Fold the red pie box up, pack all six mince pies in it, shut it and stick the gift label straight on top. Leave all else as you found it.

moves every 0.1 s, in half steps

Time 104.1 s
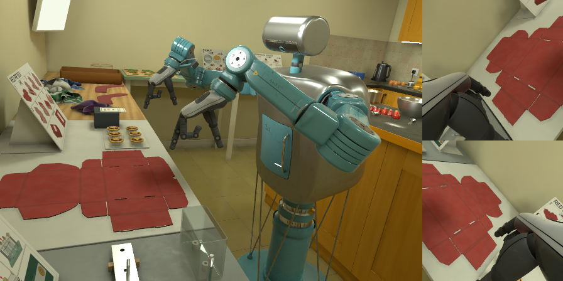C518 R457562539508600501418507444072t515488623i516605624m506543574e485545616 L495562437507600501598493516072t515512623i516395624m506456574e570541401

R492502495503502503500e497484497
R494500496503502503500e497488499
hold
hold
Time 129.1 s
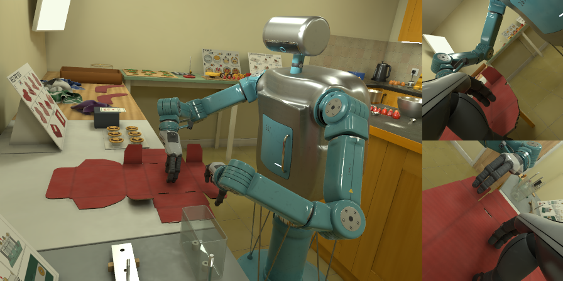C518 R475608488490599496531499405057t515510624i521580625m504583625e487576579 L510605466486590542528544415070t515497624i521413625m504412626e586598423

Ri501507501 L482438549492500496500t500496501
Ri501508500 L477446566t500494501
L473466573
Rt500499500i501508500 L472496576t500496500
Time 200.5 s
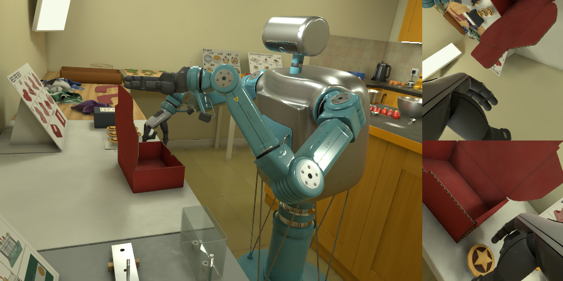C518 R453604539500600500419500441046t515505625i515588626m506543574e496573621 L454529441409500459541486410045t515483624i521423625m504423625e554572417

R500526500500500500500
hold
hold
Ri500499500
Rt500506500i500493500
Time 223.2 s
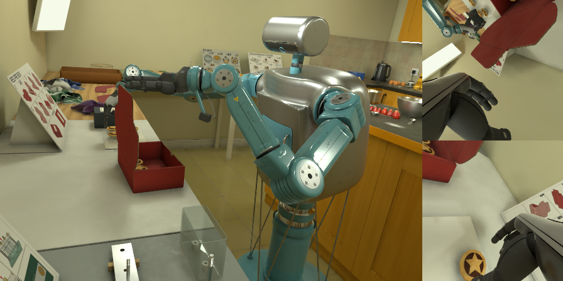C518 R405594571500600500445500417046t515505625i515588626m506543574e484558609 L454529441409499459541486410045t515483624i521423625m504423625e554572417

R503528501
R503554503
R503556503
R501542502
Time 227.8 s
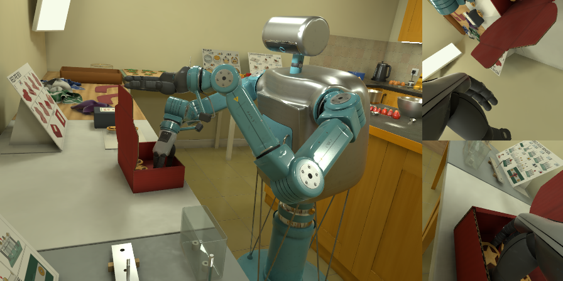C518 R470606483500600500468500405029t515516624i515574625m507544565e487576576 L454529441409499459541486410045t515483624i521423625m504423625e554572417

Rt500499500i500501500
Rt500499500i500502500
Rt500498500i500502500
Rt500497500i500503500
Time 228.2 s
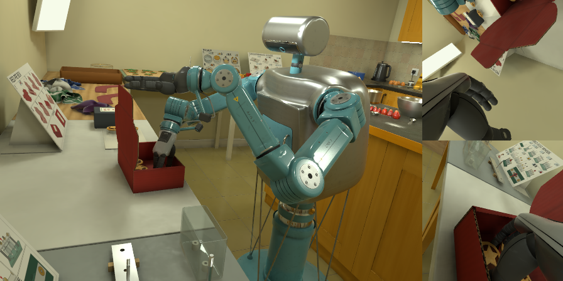C518 R470606483500600500468500405032t515514624i515577626m507544565e487576576 L454529441409500459541486410045t515483624i521423625m504423625e554572417

Rt500494500i500507500m500500502
Rt500494500i500508500m500499505
Rt500497500i500506500m500500506
Ri500502500m500500506
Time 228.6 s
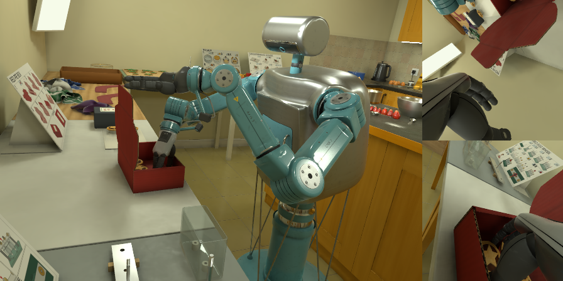C518 R470606483500600500468500405041t515508624i515585626m507544570e487576576 L454529441409500459541486410045t515483624i521423625m504423625e554572417

R500492500m500500505
R498454501
R493416505
R484408525
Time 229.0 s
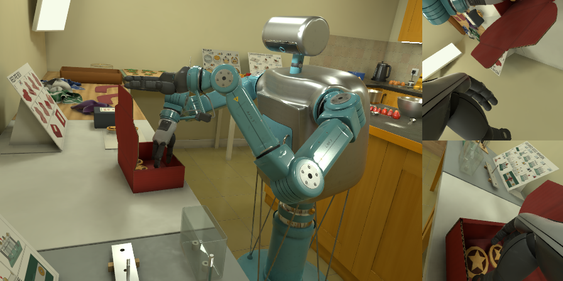C518 R469595484500600499468499405040t515509624i515584626m507543574e485572575 L454529441409499459541486410045t515483624i521423625m504423625e554572417

R469424550e480456533
R456456573
R449484589
R447500596
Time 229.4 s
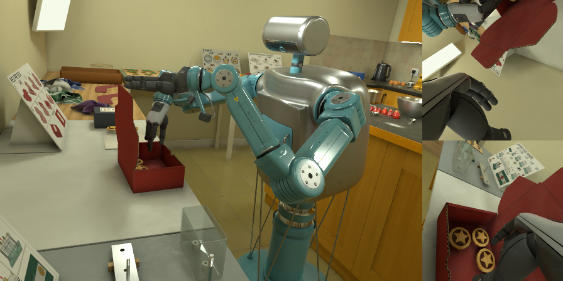C518 R459587500500600500468499405040t515509624i515584626m507543574e482566586 L454529441409500459541486410045t515483624i521423625m504423625e554572417

R446500598
R446498598
R446500596
R446500596
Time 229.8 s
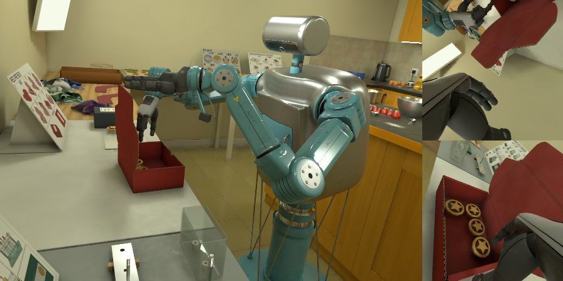C518 R448587521500600499468499405040t515509624i515584626m507543574e484566601 L454529441409499459541486410045t515483624i521423625m504423625e554571417

R446500598t500497500i500504500
R449502599
R453506600t500497500
R458510600
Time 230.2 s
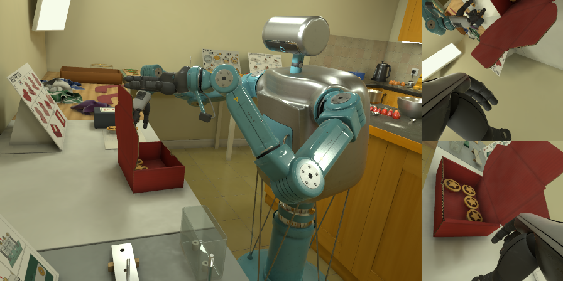C518 R437587542500600499468499405045t515506624i515588626m507543574e488564613 L454529441409499459541486410045t515483624i521423625m504423625e554571417

R461512604
R463512603
R463512603e516484539
R463512603
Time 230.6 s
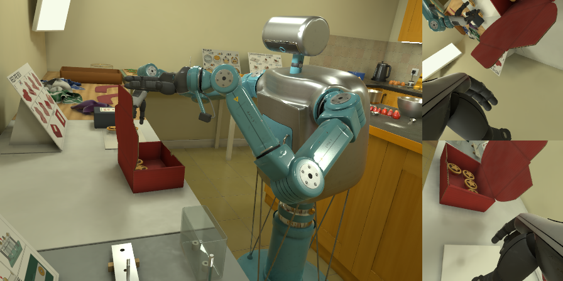C518 R429590564500600499468499405045t515506624i515588626m507543574e492562622 L454529441409500459541486410045t515483624i521423625m504423625e554572417

R464512605
R464512605
R463512603
R463512603
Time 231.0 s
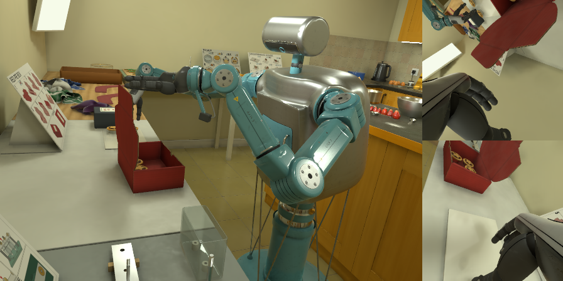C518 R421592586500600499468499405045t515506624i515588626m507543574e493560626 L454529441409500459541486410045t515483624i521423625m504423625e554572417

R465512596
R478508561
hold
hold
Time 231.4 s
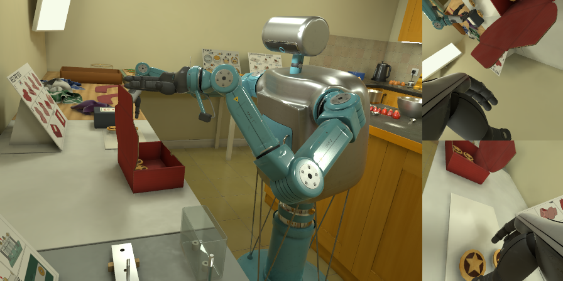C518 R417594597500600499468499405045t515506624i515588626m507543574e491557624 L454529441409500459541486410045t515483624i521423625m504423625e554572417

hold
hold
R501528502
R503554503
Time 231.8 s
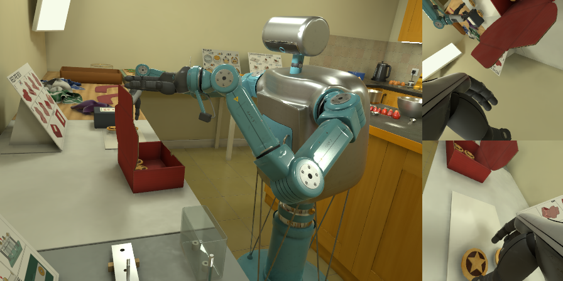C518 R417596596500600500468500405045t515506624i515588626m507543574e491558624 L454529441409499459541486410045t515483624i521423625m504423625e554572417

R503558503
R501542502
R500522500
hold
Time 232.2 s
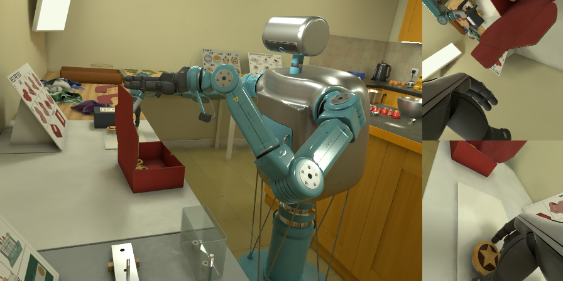C518 R418605597500600500468500405045t515506624i515588626m507543574e492562624 L454529441409500459541486410045t515483624i521423625m504423625e554572417

hold
Rt500503500i500499500
Rt500509500i500493500
Rt500512500i500490500
Rt500511500i500490500
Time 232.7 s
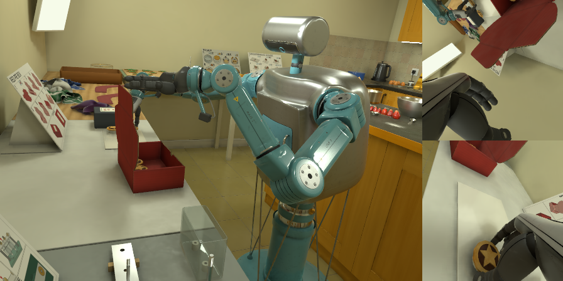C518 R418605597500600500468500405034t515514624i515581626m507543574e492562624 L454529441409500459541486410045t515483624i521423625m504423625e554572417

Rt500510500i500489500
Rt501500500i501498500
Rt501504499i501494499m500500497
Ri501495499
R501494497t500507499i500493499m500500497
R505460485t500508499m500500497
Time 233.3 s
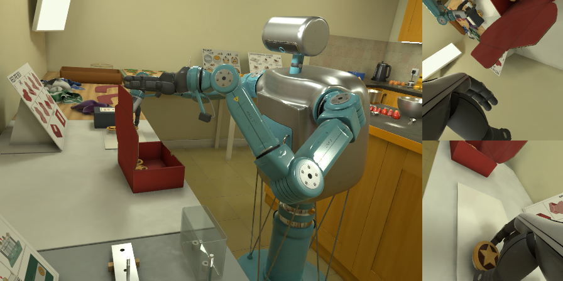C518 R418605597500600500468500405032t515515624i515579625m507543571e492562624 L454529441409500459541486410045t515483624i521423625m504423625e554572417

R514430469m500500497
R529436439i501493500m500500497e512486521
R541462413
R547478400t500506500m500500497
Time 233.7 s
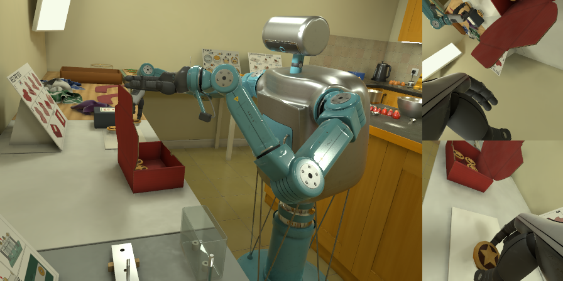C518 R424592582500600500468500405030t515516624i515578626m507543567e494559628 L454529441409499459541486410045t515483624i521423625m504423625e554571417

R548480398
R548480398
R548480398m500501499
R548480398
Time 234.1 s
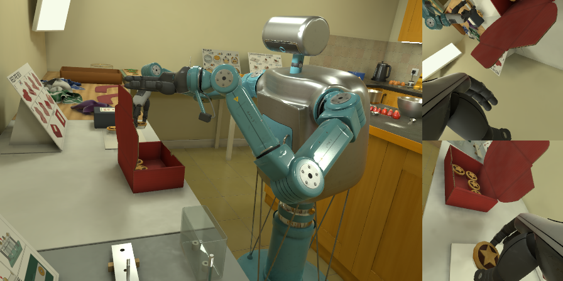C518 R435588561500600500467500405029t515517624i515577626m507544565e494562626 L454529441409500459541486410045t515483624i521423625m504423625e554572417

R546480398
R545482396t500508499i500493499e476502462
R545484396
R543488395
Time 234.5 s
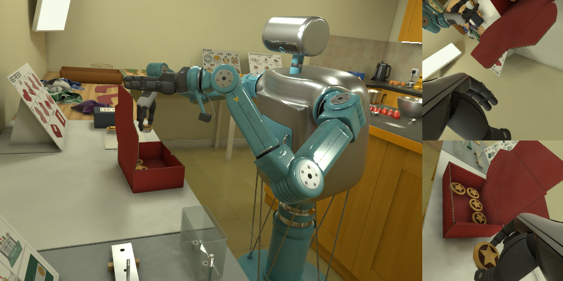C518 R445585539500600500467500405028t515517624i515577626m507544565e489563618 L454529441409500459541486410045t515483624i521423625m504423625e554572417

R541492396
R540498394
R540500394
R540500392
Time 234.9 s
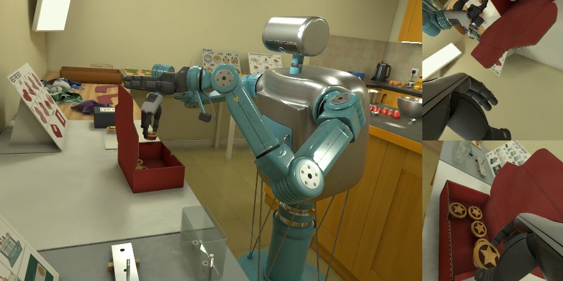C518 R453584516500600500467500405028t515518624i515576625m507544565e484565603 L454529441409500459541486410045t515483624i521423625m504423625e554572417

R538500395
R539516403
R538538418
R529568451
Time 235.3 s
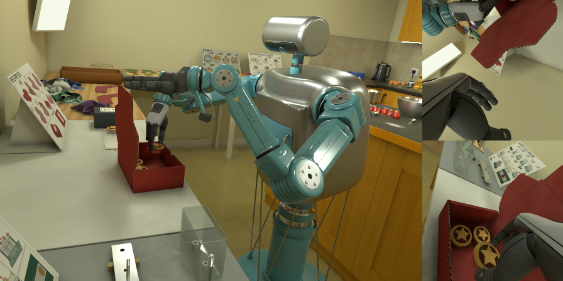C518 R462589497500600500468500405028t515518624i515576625m507544565e482567586 L454529441409500459541486410045t515483624i521423625m504423625e554572417

R518588485
R510586503
R503568503
R500538500
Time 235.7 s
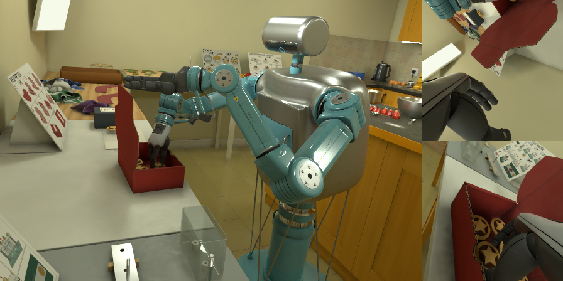C518 R463606497500600500468500405027t515518624i515576625m507544565e486575587 L454529441409500459541486410045t515483624i521423625m504423625e554572417

hold
hold
hold
Rt500505500i500495500
Rt500502500i500498500
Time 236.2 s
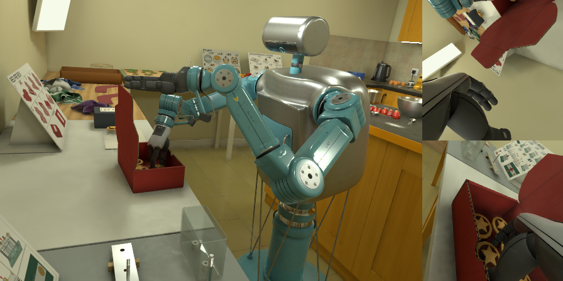C518 R463606497500600500468500405027t515518624i515576626m507544565e486576588 L454529441409499459541486410045t515483624i521423625m504423625e554572417

Rt500499500i500501500
Rt500498500i500501500
Rt500498500i500502500
Rt500497500i500502500
Rt500494500i500506500m500500501
Rt500494500i500506500m500499505
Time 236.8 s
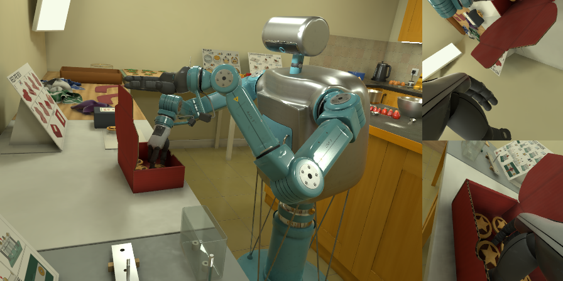C518 R463606497500600500468500405035t515513624i515581626m507544565e486576588 L454529441409500459541486410045t515483624i521423625m504423625e554572417

Rm500500506
Rm500500506
R500492500m500500505
R498454501e486472497
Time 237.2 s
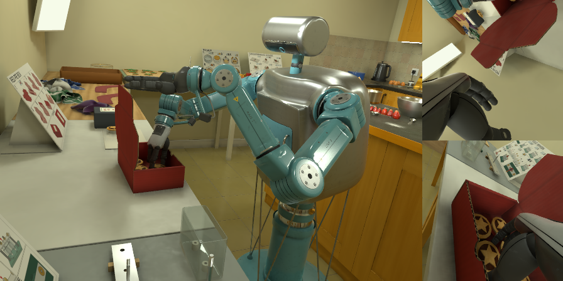C518 R463605497500600500468500405040t515510624i515584626m507544573e486576588 L454529441409500459541486410045t515483624i521423625m504423625e554572417

R494416502
R482408521
R470424547
R456456573
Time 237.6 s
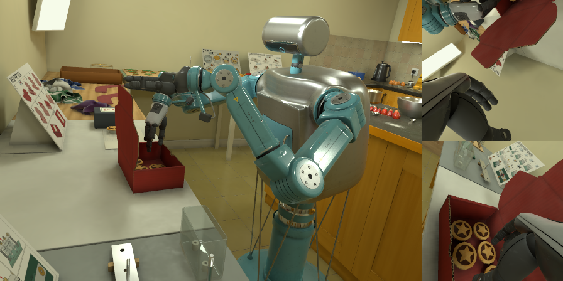C518 R458587503500600500467499405040t515510624i515585626m507544574e482567590 L454529441409499459541486410045t515483624i521423625m504423625e554572417

R449484587
R445498594m500500501
R444500597
R444500597
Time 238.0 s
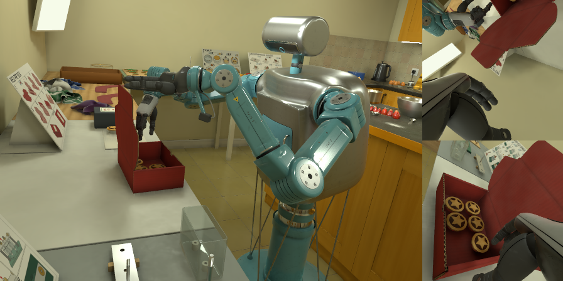C518 R447587523500600500468499405040t515510624i515585626m507544574e484565603 L454529441409500459541486410045t515483624i521423625m504423625e554572417

R443500595502502499500t500496500i500503500
R440504592502510499500i500504500
R437508591500520500500
R435510590500528500500
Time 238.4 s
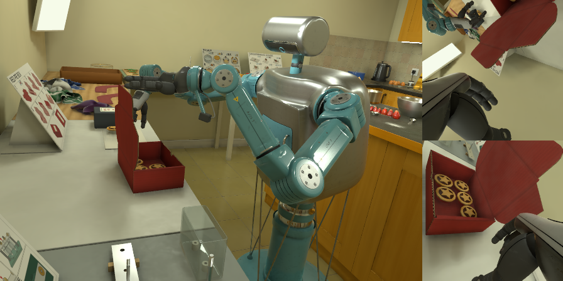C518 R434587543500600499458500409045t515506624i514588626m507544575e487564613 L454529441409500459541486410045t515483624i521423625m504423625e554572417

R435512590501532502500i501500500e513486536
R434512588501532502500
R434512588500532500500
R434512588502534499500
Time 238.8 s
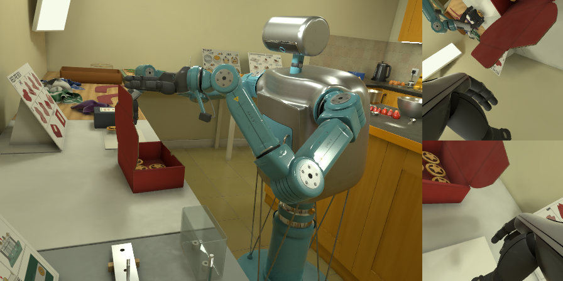C518 R419590562500600499438500421045t515505624i515588626m507544575e490561619 L454529441409499459541486410045t515483624i521423625m504423625e554572417

R435512590503534501500
R434510588501534502500
R434512588501532502500
R434512588501532502500
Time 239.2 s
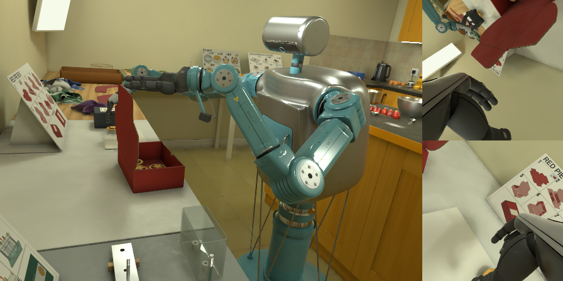C518 R405593581500600500421500438046t515505624i515588626m507544575e489560620 L454529441409500459541486410045t515483624i521423625m504423625e554572417

R438512582501530502500
R461506550500520500500
hold
hold
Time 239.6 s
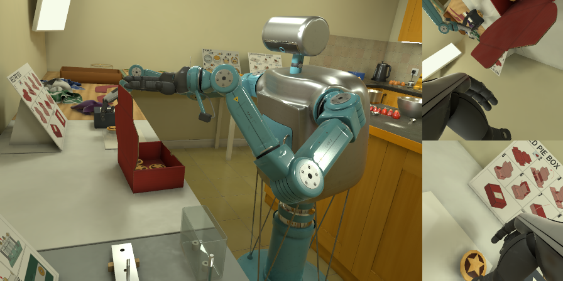C518 R398594589500600499415500448046t515505624i515588626m507544575e487557616 L454529441409500459541486410045t515483624i521423625m504423625e554572417

R500500500
hold
hold
R503528501
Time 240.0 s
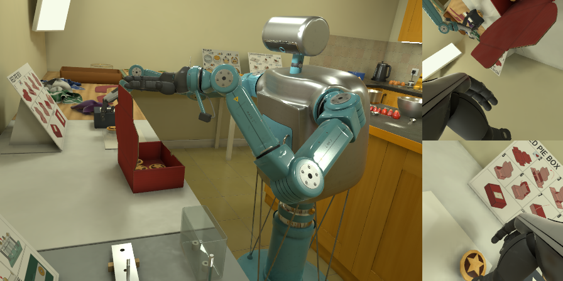C518 R398594589500600500415500448046t515505624i515588626m507544575e487557616 L454529441409499459541486410045t515483624i521423625m504423625e554572417

R503554503
R501556504
R501540502
R502522499
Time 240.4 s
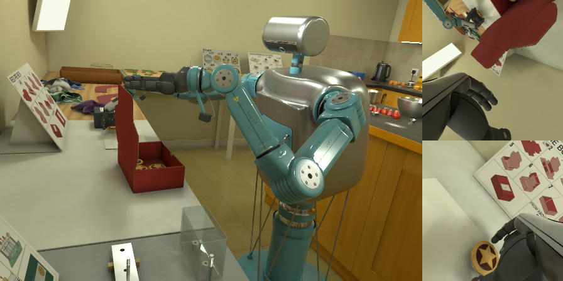C518 R399605590500600500415500448046t515505624i515588626m507544575e488562616 L454529441409500459541486410045t515483624i521423625m504423625e554572417

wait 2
Rt500503500i499499500
Rt500508500i499493500
Rt500512500i500489500
Rt500511500i500490500
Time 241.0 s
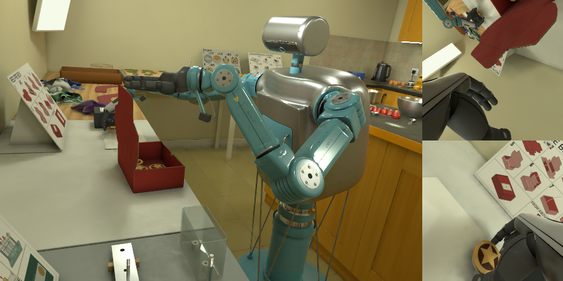C518 R399605590500600500415500448036t515512624i515582626m507544575e488562616 L454529441409499459541486410045t515483624i521423625m504423625e554572417

Rt500510500i500489500
Rt501500500i500498500m500500499
Rt501503499i501494499m500500497
Rt501504499
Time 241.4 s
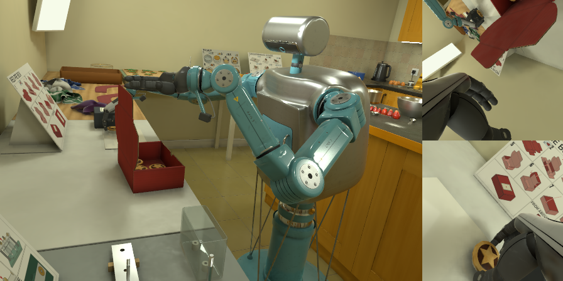C518 R399605590500600500415500448033t515513625i515579626m507544574e488562616 L454529441409500459541486410045t515483624i521423625m504423625e554572417

R501494497t500508499i501492499m500500497
R509462488500496500500m500500497
R520430474501490502500m500500497e501476519
R538436446500480500500m500500497e508482521
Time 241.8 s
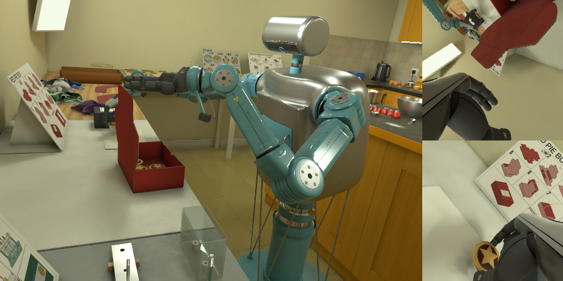C518 R401597587499600500416499445031t515514624i515578625m507544570e489560619 L454529441409500459541486410045t515483624i521423625m504423625e554572417

R557462422500470500500
R565478410499466498500m500500497
R567480408499464498500
R566480406499464498500
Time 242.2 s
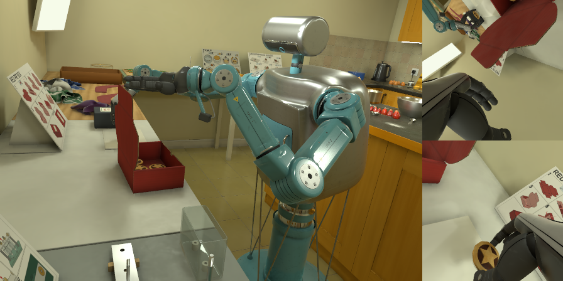C518 R414591570500600500431500428030t515515624i515577625m507544566e490560621 L454529441409499459541486410045t515483624i521423625m504423625e554572417

R566482406500464500500m500501498
R566482406500464500500
R567482408499466498500t500507499i500493499
R567482408499466498500
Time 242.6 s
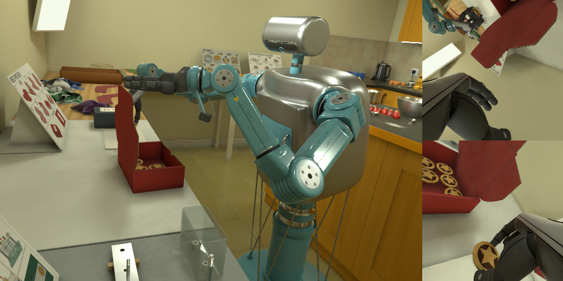C518 R426587553499600500449500414030t515516624i515577625m507545565e488562616 L454529441409499459541486410045t515483624i521423625m504423625e554572417

R564484407499466498500e483500464
R563486405499476498500
R561492403
R560496402500496500500
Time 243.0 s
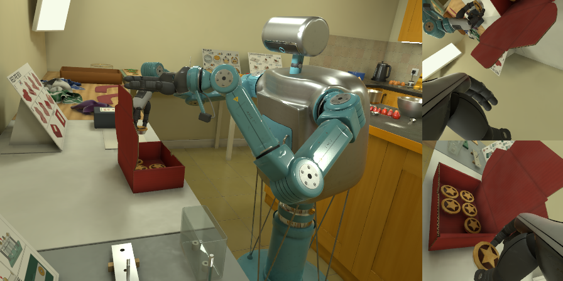C518 R442584530500600500467500406029t515517624i515576625m507545565e485563608 L454529441409500459541486410045t515483624i521423625m504423625e554572417

R558500402
R556516409
R553536423
R536568459
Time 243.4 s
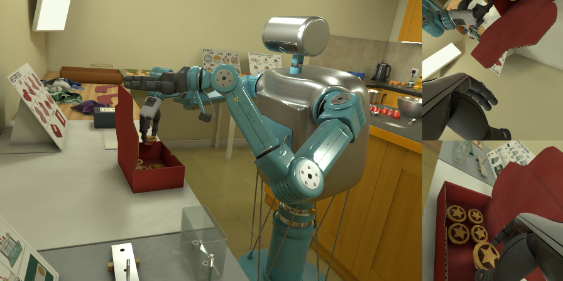C518 R454588511500600501468501405029t515517624i515576625m507545565e483566597 L454529441409500459541486410045t515483624i521423625m504423625e554572417

R519590493
R506586506
R504566505
R501538502
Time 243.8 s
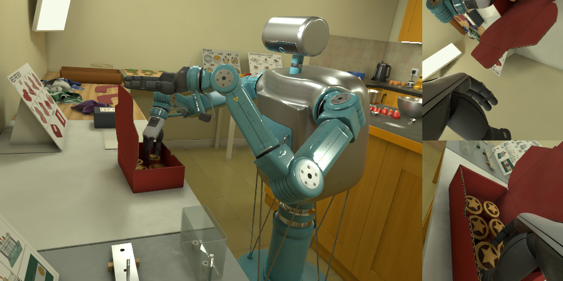C518 R456604511500600501468500405029t515517624i515576625m507545565e487574599 L454529441409500459541486410045t515483624i521423625m504423625e554572417

R500514500
hold
hold
Rt500504500i501496500
Rt500501500i500499500
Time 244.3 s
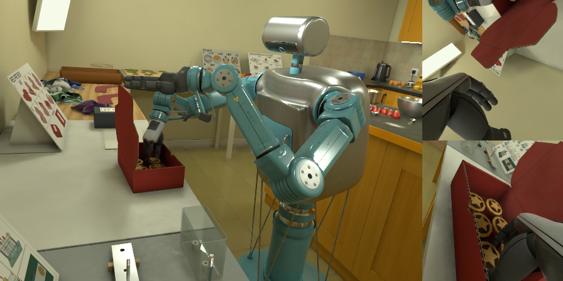C518 R456606511500600501468500405028t515517624i515576625m507545565e487575599 L454529441409499459541486410045t515483624i521423625m504423625e554572417

Rt500499500i500501500
Rt500499500i500501500
Rt500498500i500502500
Rt500497500i500502500
Rt500494500i500506500m500500502
Rt500494500i500506500m500499505
Rt500496500m500499507
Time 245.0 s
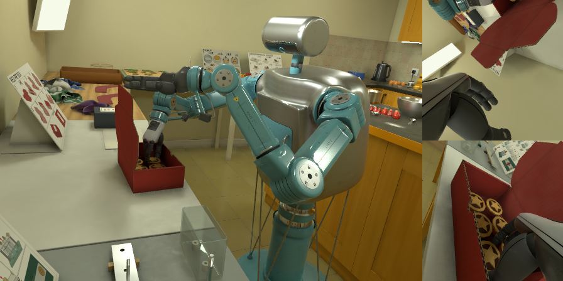C518 R456606511500600500468500405037t515511624i515582625m507544566e487575599 L454529441409500459541486410045t515483624i521423625m504423625e554572417

Rm500499507
hold
hold
R500492500m500500501
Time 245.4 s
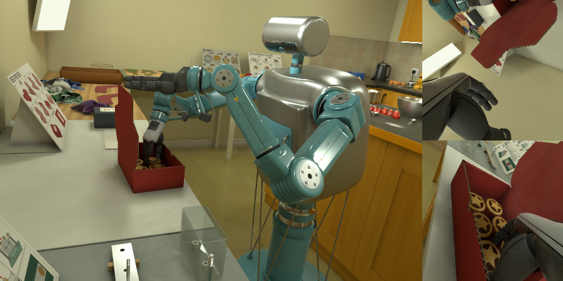C518 R456606511500600500468500405040t515509624i515584625m507543573e487575599 L454529441409500459541486410045t515483624i521423625m504423625e554572417

R499458498
R497422499m500500501
R487410511e481452501
R475420530
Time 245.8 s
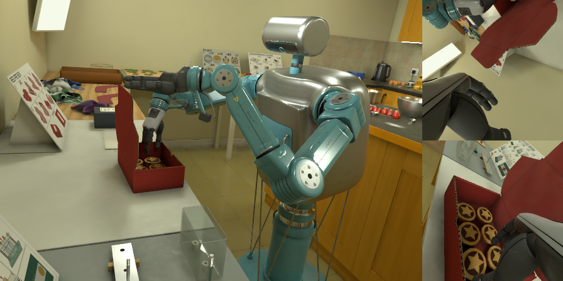C518 R455593511500600500468500405040t515509624i515584625m507543574e484569598 L454529441409499459541486410045t515483624i521423625m504423625e554572417

R459450557
R449482576
R444492586
R447490583498502501500
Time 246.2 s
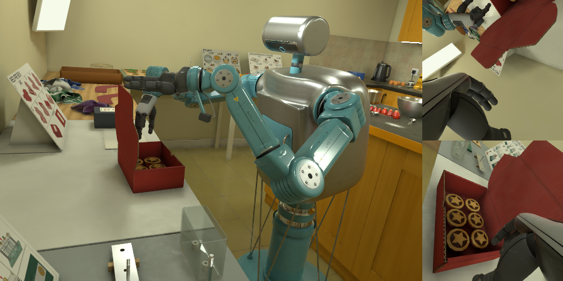C518 R445586526500600500468500405040t515509624i515584625m507543574e485564606 L454529441409500459541486410045t515483624i521423625m504423625e554572417

R463484567489508506500
R478480551482512509500
R488478538477516513500
R491476533473518514500
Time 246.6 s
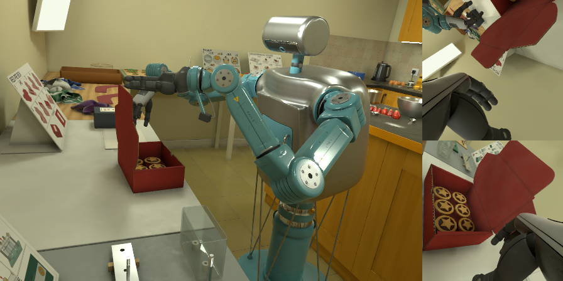C518 R439582537494599489461487409040t515509624i515584625m507543574e490564617 L454529441409499459541486410045t515483624i521423625m504423625e554572417

R494472530473518514500
R496470529472518512500
R497470527472518512500
R498472524475516513500
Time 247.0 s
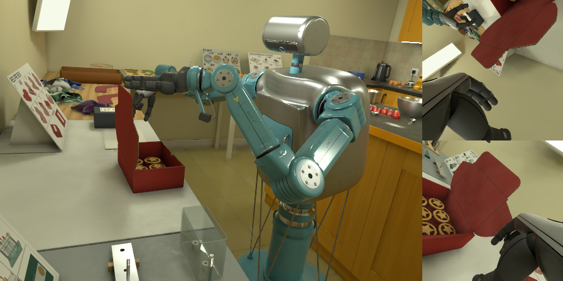C518 R437576542482594471452465420040t515509624i515584625m507543574e498565629 L454529441409499459541486410045t515483624i521423625m504423625e554572417

R499484515484510508500
hold
R500500500498500501500
hold
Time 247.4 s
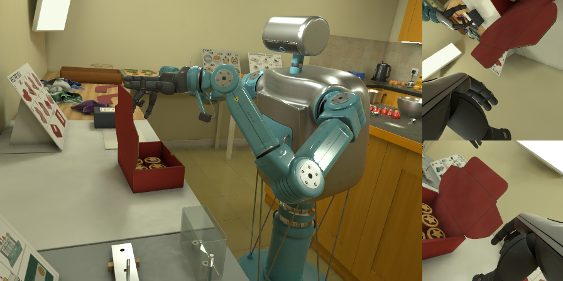C518 R437573544477591465450458425040t515509624i515584625m507543574e501565633 L454529441409500459541486410045t515483624i521423625m504423625e554572417

hold
Rt500500501i501502501m500500501
Rt500495501i502507501m499501511
Rt500488501i504514501m498510532
